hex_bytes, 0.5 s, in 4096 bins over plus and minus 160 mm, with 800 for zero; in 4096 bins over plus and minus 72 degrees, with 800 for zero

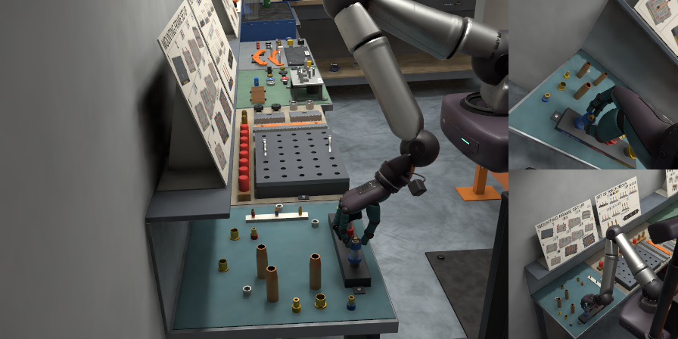R 181 659 963, -6 100 -3, -100 -6 -1, 19, tips 15 29 124, 24 63 126, 6 62 125, -10 42 56, -22 42 51. Base. Camera 753, -3 45 89, 100 6 0

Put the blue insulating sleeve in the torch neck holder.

8037F38A0800800800F5880D802800800800800800800800800800800800800800800800800
